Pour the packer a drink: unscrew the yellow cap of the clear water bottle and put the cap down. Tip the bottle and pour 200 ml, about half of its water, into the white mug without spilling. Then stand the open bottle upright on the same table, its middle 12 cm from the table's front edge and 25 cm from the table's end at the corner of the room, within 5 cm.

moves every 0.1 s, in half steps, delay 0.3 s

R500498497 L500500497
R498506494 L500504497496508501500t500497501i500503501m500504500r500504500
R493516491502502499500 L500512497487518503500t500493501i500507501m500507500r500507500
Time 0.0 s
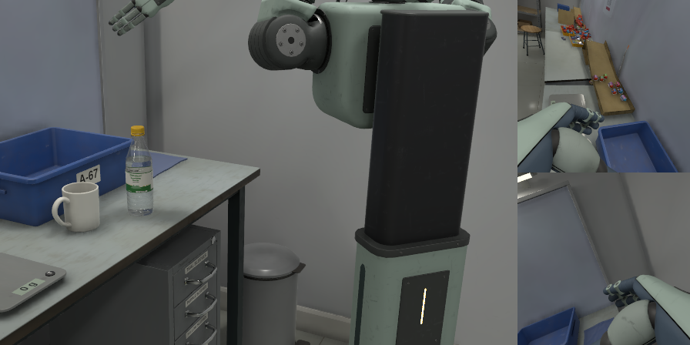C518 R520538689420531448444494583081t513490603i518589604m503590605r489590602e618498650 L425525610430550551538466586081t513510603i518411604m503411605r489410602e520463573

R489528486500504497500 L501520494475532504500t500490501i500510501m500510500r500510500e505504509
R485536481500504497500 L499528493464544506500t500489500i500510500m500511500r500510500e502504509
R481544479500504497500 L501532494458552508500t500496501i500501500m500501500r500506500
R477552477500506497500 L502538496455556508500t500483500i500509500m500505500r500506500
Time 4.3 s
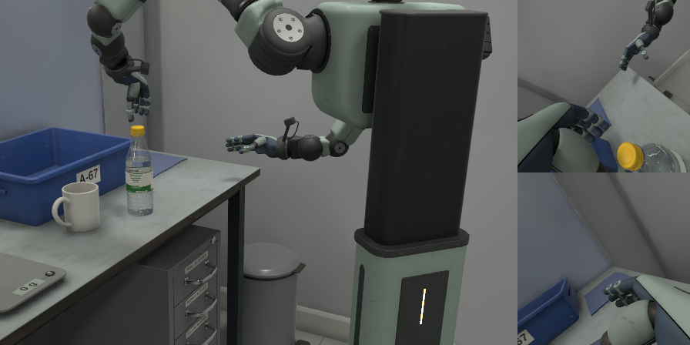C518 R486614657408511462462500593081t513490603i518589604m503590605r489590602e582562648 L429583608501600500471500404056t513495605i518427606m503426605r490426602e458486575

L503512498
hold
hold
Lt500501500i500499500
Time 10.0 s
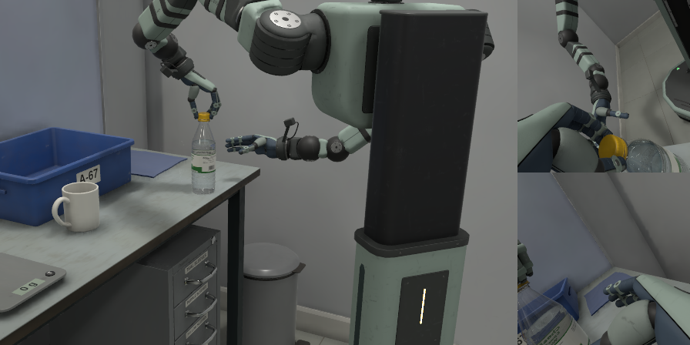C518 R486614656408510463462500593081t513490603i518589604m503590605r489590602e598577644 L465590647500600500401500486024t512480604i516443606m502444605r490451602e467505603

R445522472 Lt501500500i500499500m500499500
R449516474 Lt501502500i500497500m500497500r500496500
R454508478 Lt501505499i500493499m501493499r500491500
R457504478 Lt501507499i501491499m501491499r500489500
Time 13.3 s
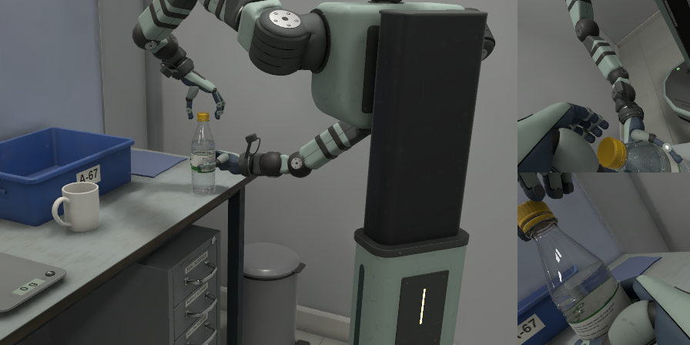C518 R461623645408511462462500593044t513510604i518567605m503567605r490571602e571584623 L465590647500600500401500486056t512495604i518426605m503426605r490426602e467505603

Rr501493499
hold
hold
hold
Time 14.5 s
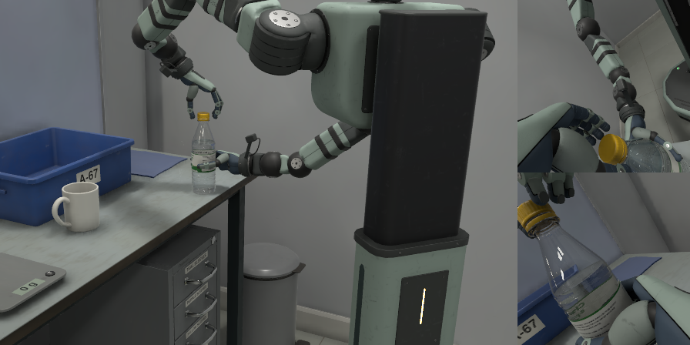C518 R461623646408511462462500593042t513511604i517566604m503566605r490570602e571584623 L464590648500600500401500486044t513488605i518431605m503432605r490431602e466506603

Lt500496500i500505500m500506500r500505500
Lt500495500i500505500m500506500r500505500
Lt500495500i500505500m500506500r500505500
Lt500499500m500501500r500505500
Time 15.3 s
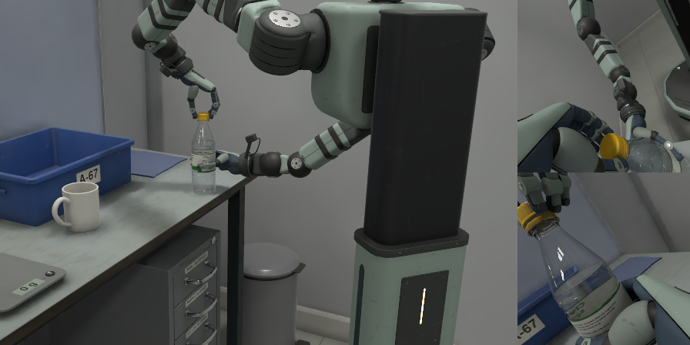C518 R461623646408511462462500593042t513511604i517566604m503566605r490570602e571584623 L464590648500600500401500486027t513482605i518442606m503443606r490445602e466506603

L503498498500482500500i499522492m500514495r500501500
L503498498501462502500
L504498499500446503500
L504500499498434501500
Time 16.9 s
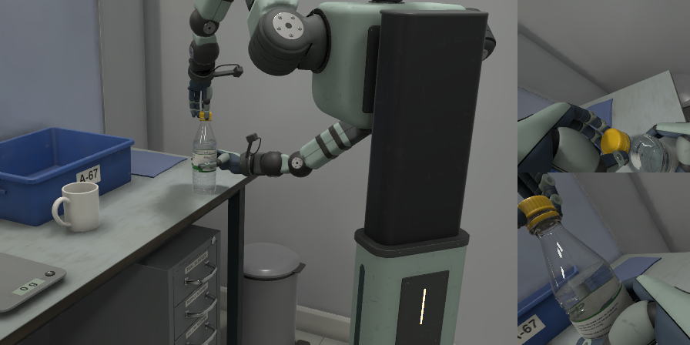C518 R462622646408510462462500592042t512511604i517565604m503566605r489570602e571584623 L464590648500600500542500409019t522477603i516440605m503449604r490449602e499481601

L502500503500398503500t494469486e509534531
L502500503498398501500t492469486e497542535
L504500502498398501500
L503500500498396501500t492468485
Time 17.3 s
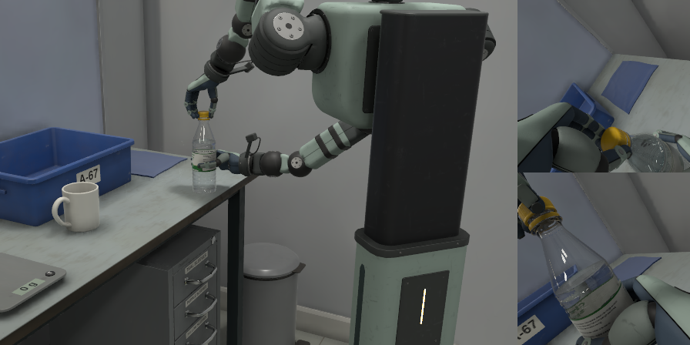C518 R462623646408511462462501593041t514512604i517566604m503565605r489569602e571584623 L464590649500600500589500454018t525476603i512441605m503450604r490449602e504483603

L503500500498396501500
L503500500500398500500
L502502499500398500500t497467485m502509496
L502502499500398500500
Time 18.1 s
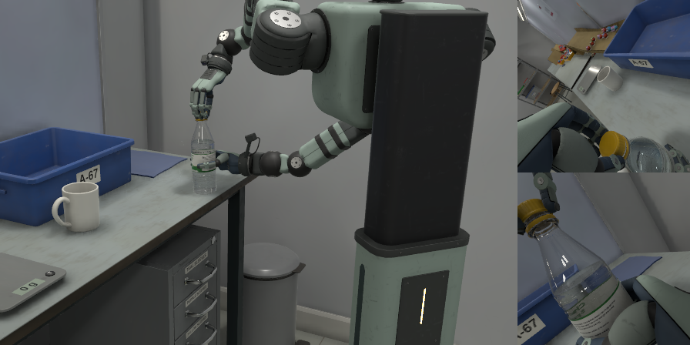C518 R461623645408511462462501592041t513512604i517566604m503565605r489569602e571583623 L464589649499600500551500586022t511478604i514441605m503445606r490449602e502506618

L503500498500400497500e426516487
L503500498500400497500t508466485i503524491e421510481
L503500498500414497500
Rt500535490i500480496m501487496 L502500499502432499500e452514485
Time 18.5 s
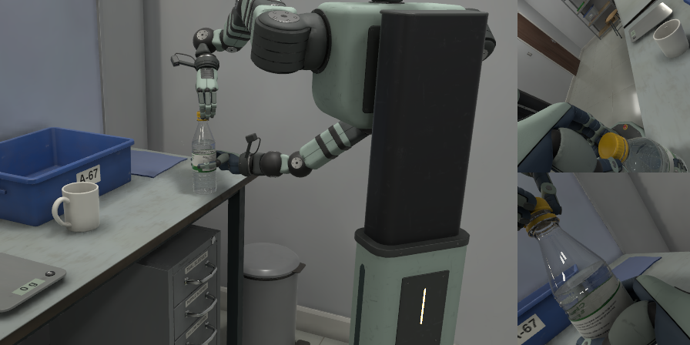C518 R462623646408511462462501593041t513511603i517565604m503565605r489569602e571584623 L464589649499600500469500595022t507478604i514442605m502445606r490449602e492519619

L503498500500460500500t511467485i496520492m501512494
Lt513469487i495517494
Lt514476492i496513496m500510496
Lt512476492i498515495m500509497
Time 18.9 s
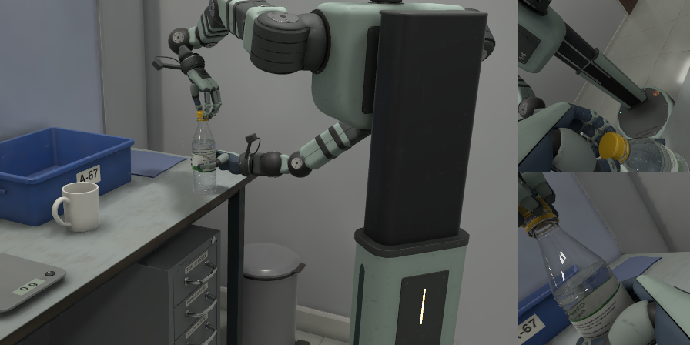C518 R461623646408511462462500593041t513511603i517565604m503565605r489569602e571584624 L464589648500600500424500565020t504477603i522445605m503445606r490449602e482520617

Lt508478493i498515496m501507498
Lt504484496i499512497m501504499
L503498498t501490498i499508498m501501499
L503494498t500497500i499505499m500500499
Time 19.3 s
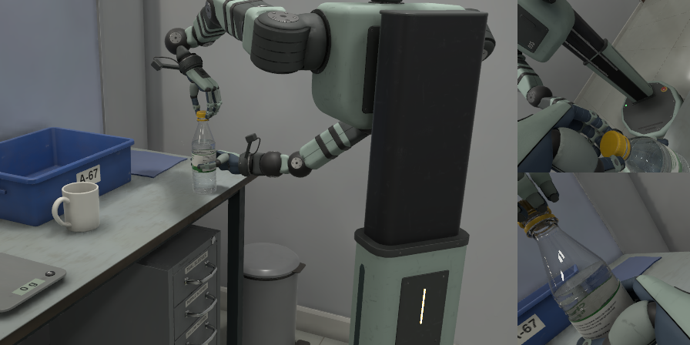C518 R461623645408511462462501593041t512511603i517565604m504565605r490569602e571584623 L464589649500600499420500560022t512478604i519441606m502446605r490449602e481521616

L503488498
L503480498t500495499m500501500
L503474498
L503472498
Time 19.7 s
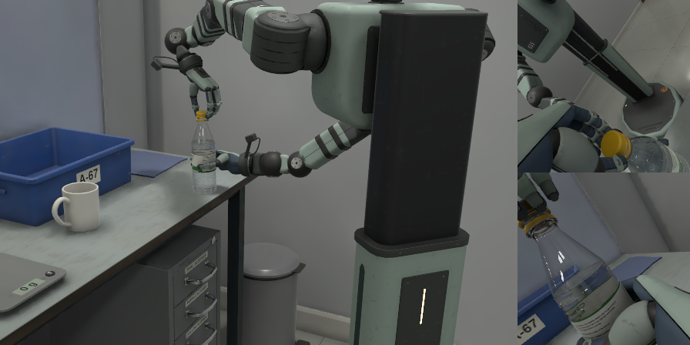C518 R461623646408511462462501593041t512511603i517565604m504565605r490569602e571584624 L464589649500600499420500560024t513480605i518441606m503445605r490449602e481520616

L503472498
L503480498
hold
hold
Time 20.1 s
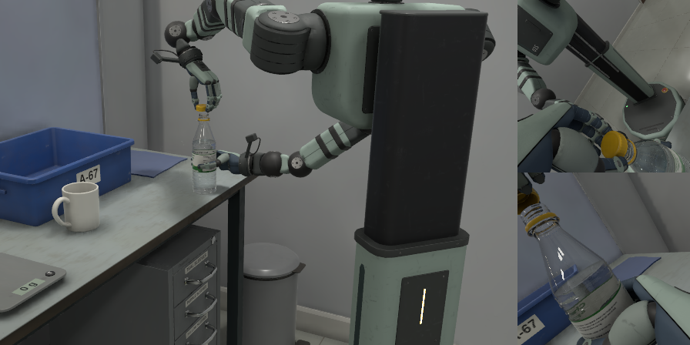C518 R462623646408511462462501593041t512511603i517565604m504565605r490569602e571584624 L464584649500600500420500560025t513480605i518441606m503445605r490449602e482516615

hold
Rt500520497i500489499m500493498r500496500 L497500490500516500500
Rt500502500i500499500m500499500r500499500 L488500482502536499500
Rt500499500i500501500m500501500r500501500 L480498472502554499500
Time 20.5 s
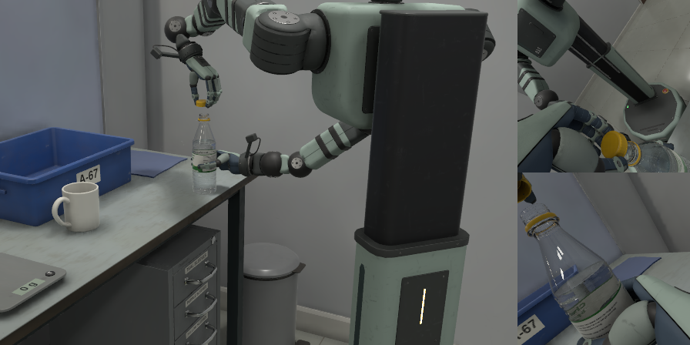C518 R462623646408511462462500593041t512512603i517565604m504565605r490569602e571584623 L464582649500600499420500560025t513480605i518441606m503445605r490449602e482515615

L475498466500568500500
Rt500501500m500501500r500501500 L472498461501576502500
Ri499500500r500501500 L470498460503582500500
Rt500498500i500503500m500504500r500504500 L469498458502584499500t500493499i499506499
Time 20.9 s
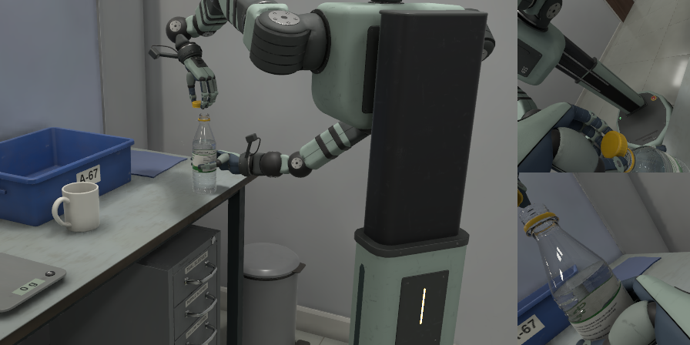C518 R462623646408511462462500593046t512508603i518567605m504566605r490570602e571584624 L461582646500600500437500578025t513480605i518441606m503445605r490449602e484512615

Rt500494501i500508501m500509500r500509500 L469498458500584500500
Rt500490501i500512501m500511500r500511500 L470502460500586500500t501492498i500507498
Rt500490501i500512500m500511500r500510500 L471506464500586500500
Rt500491500i500509500m500510500r500507500 L475514469501584502500
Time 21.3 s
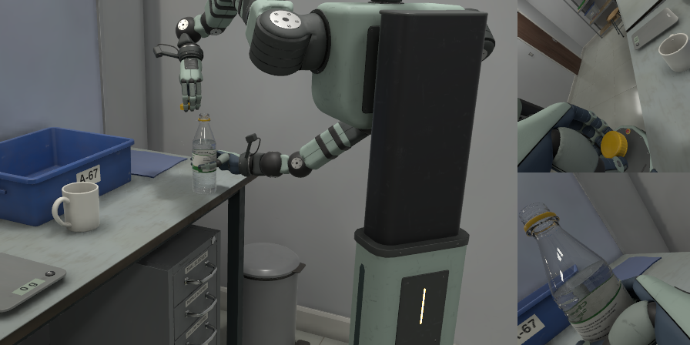C518 R462623646408511462462500593051t512506603i517570605m504570605r490574602e571584623 L453582636501600500500500600024t513480605i518441606m503445605r490449602e491498612

Rt500492499i500508499m500510500r500506500 L480522472501584502500
Rt501494499i500506499m500508500r500505500 L485534478500584500500
L489542483500584500500e516492498
L490546487503584500500e510500503
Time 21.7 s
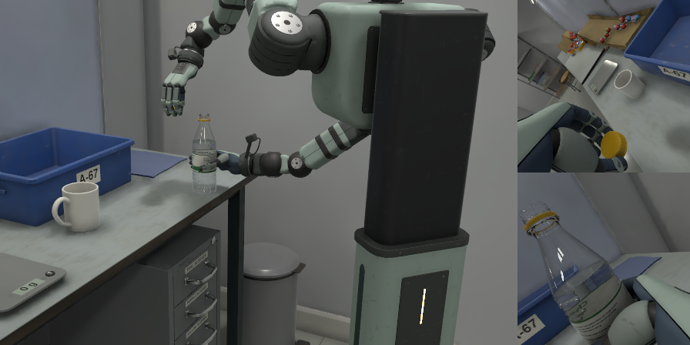C518 R461623646408511462462500593078t512494604i517585605m503584606r490586602e571584623 L447585629501600500560500580024t513480604i519442605m503445605r490449602e496489607

R506498501 L491546489503584500500
R519496505 L493548488502584499500
R536492513 L493548488502584499500
R555488520 L494550489503584500500
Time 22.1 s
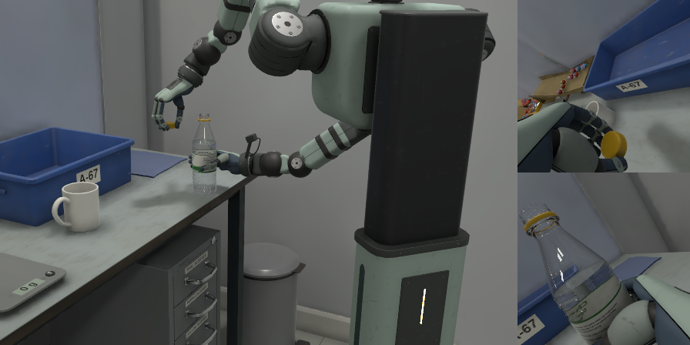C518 R462623646408511462462500593081t513490603i517590604m503590606r489590602e571584623 L444594626501600500596500528024t513480604i519442605m503445605r490449602e497488607

R570484526 L494556489503584500500
R578480530502502499500 L495574491502576499500
R580472533503504495500 L495588494502562499500
R580462533504510486500e590460559 L495594497503544500500
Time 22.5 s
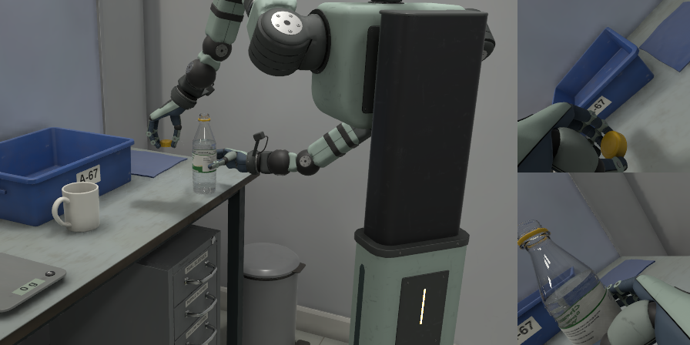C518 R470621649408511463463501593081t513489603i517590604m503590606r489590602e584582634 L443606623501600500594499465024t513480604i519442605m503445605r490449602e486493607

R579452535507514479500e589450554 L499594498503528500500
R572448532508514478500 L503582498503518500500
R561454525508514481500 L504568499500512500500
R546466520504512486500 L502552499500506500500
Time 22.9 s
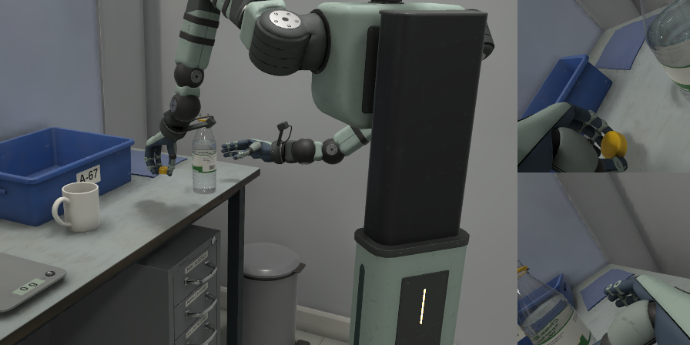C518 R485616656407517467467501594081t513489603i517590604m503590606r489590602e598577644 L441623622500600500574500433024t513480604i519442605m503445605r490449602e473506607

R531476514503508490500 L502536499
R515486506 L502518499
R506494501502500499500 L502506499
hold
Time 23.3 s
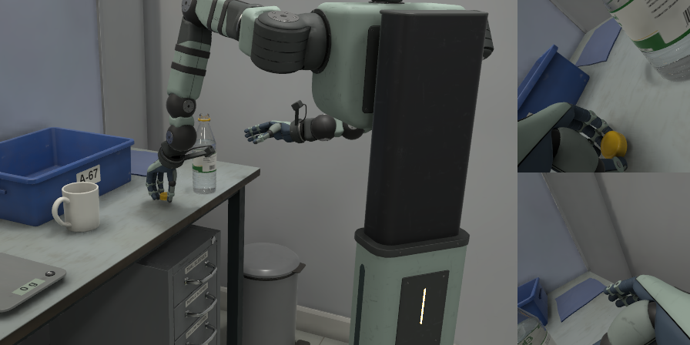C518 R499607663408532479478500598081t513489603i517590604m503590606r489590602e613565652 L441639622500600500567500426024t513480604i519442605m503445605r490449602e468524609

hold
hold
hold
R499500498
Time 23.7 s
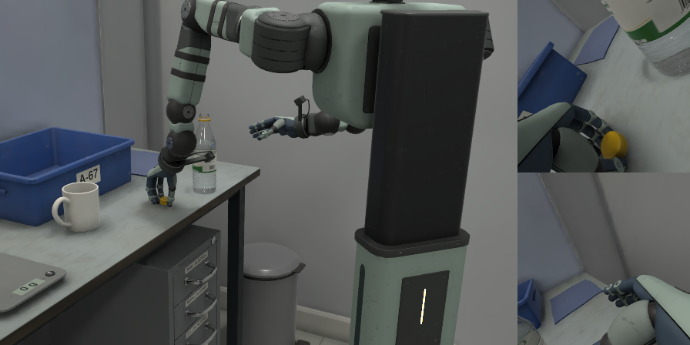C518 R500606664408534480479499598081t513489603i517590604m503590606r489590602e613565652 L441640622500600501567501426024t513481604i519442605m503446605r490449602e468524609

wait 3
Lt501496499i499503499
L502502499t501500500i500501500
Lt500501500i500499500m500499500r500499500
hold
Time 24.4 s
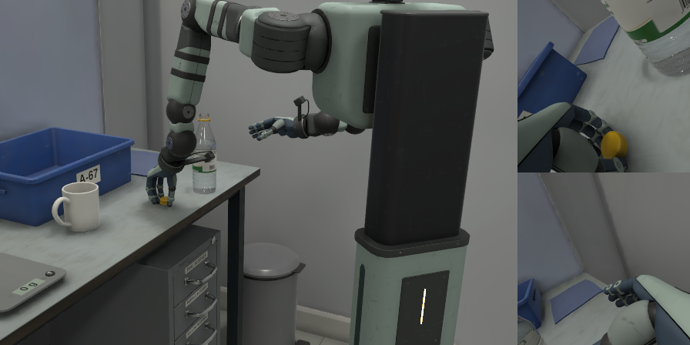C518 R500606664408534480479500598081t513489603i517590604m503590606r489590602e613565652 L441640622500600501567501426024t513481604i519442605m503446605r490449602e468524609

Lt500501500i500498500m500498500r500498500
L503500498500502500500i500498500m500497500r500498500
Lt500505500i500494500m500493500r500494500
L500500497t500509500i500489500m500486500r500488500
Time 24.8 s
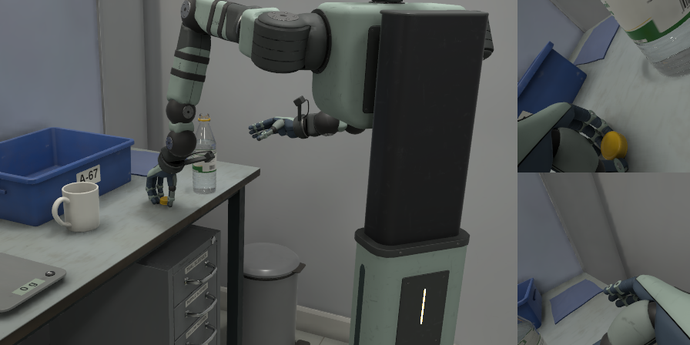C518 R500606664408534480479500598081t513489603i517590604m503590606r489590602e613565652 L441640623500600501567500426026t513482604i519441605m503446605r490448602e468524609

Lt500514499i499484500m500487500r500483500
Lt500517499i499481499m501483500
Lt500512500i499480499m501482500r500487500
Lt500509500i499485498m501480499r500487500
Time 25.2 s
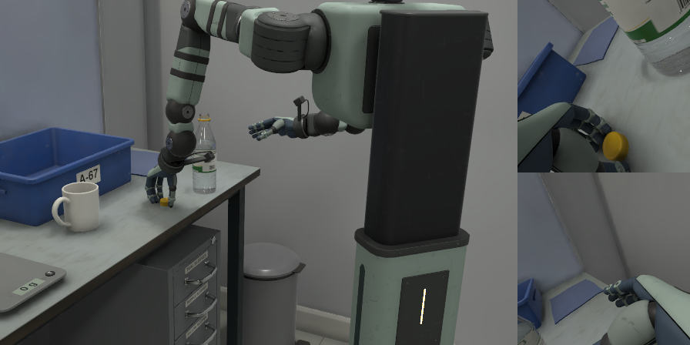C518 R500606664408534480479500598081t513489603i517590604m503590606r489590602e613565652 L441640622500600501566501425040t513488604i519434605m503436605r490439603e468524609

Lt500507500i500495500m501480498r500487499
Lt500508499i500498500m501481497r500490499
Lt500507499m500489498r500492500
Lm499502501
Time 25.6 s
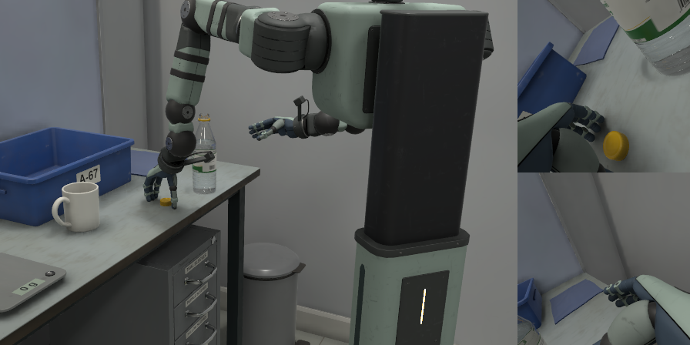C518 R500606664408534480479500598081t513489603i517590604m503590606r489590602e613565652 L441640622500600501566501425077t513503604i517411604m504415604r490421603e468524609

L502498499m499508503r500496500
Lm499508503
hold
Lm500504501
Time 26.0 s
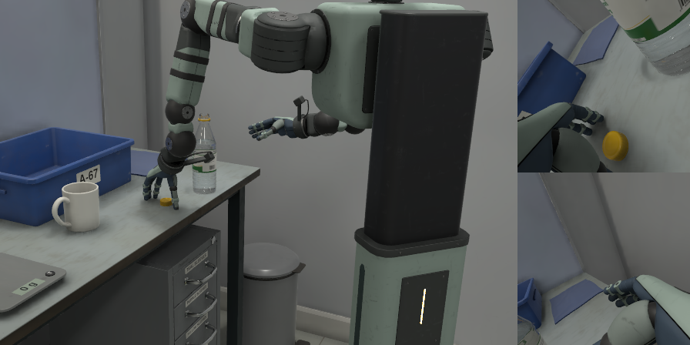C518 R500606664408534480479500598081t513489603i517590604m503590606r489590602e613565652 L441640622500600500566500425081t513511603i517410604m504406604r489411602e468524609

Lm500504501
Lm500504501
Lm500504501
Lm500505501
hold
hold
hold
Lm500504501
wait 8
Lm501504501
hold
hold
hold
hold
Lm500503501
hold
hold
hold
hold
hold
hold
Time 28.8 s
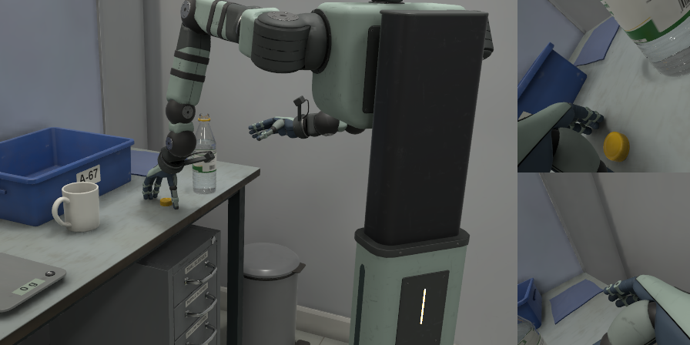C518 R500606664408534480479500598081t513489603i517590604m503590606r489590602e613565652 L441640622500600501566501425081t513511603i517410604m504411605r489410602e468524609

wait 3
L503500498m500502500
hold
L502498499
L502496499
hold
L502484499m500499500
L502464499m500498500
L503444500507498492500
L504428502519494482500
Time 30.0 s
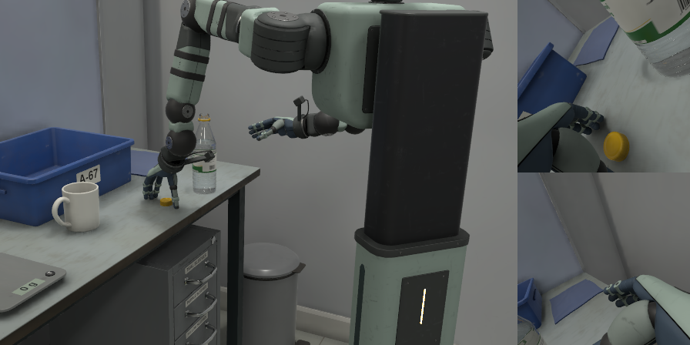C518 R500606664408534480479500598081t513489603i517590604m503590606r489590602e613565652 L441640622500600500566500425081t513511603i517410604m504412605r489410602e468524609

L508428504532492469500
L512438506543490458500
L512448508549490453500
L512452511552490453500
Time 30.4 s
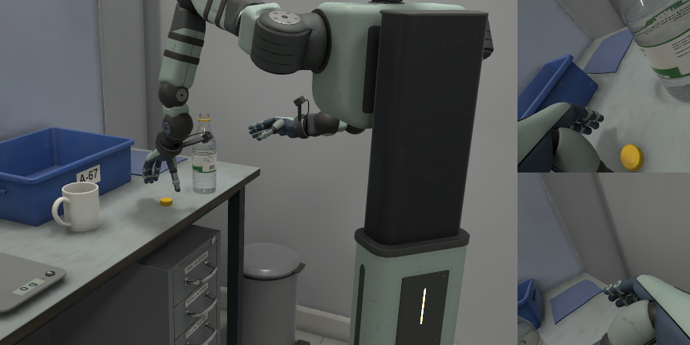C518 R500606664408534480479500598081t513489603i517590604m503590606r489590602e613565652 L443625623512598513569501428081t513511603i517410604m503411605r489410602e462512602

L513456510552488453500
L515462509551488452500
L517470509551490455500e447578407
L519480511551492455500e453592396
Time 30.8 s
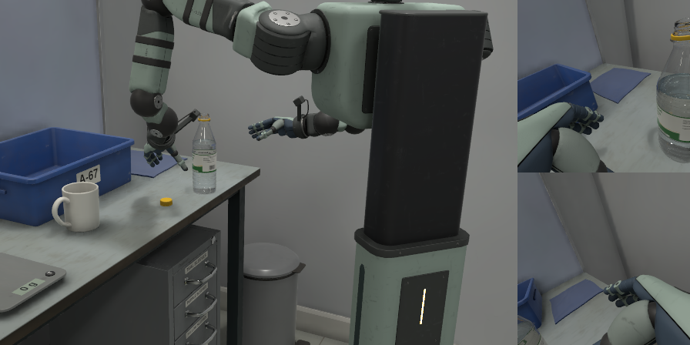C518 R500606664408534480479500598081t513489603i517590604m503590606r489590602e613565652 L446615626538581545574502433081t513511603i517410604m503411605r489410602e449514588

Re497502500 L513494510547494460500e472604410
L509512508541496468500e495612455
L509524508534496473500e512608493
L513530507527498476500e520596502
